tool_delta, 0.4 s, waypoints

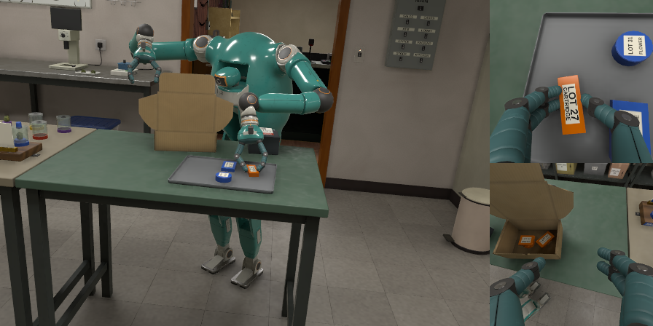R -396 273 1811, 12 76 -63, -98 0 -18, 78, tips 0 -48 145, 12 47 147, -12 47 147. L 59 490 1417, 11 87 -48, -99 13 2, 27, tips 0 22 145, 12 -22 146, -12 -23 146. Base. Camera 1334, 2 32 95, 100 -7 0

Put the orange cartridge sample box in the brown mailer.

R500499501500501501501t500500500i500500500m500500500 L485505445484498515485t500493498i500507498m500507498 B500500500
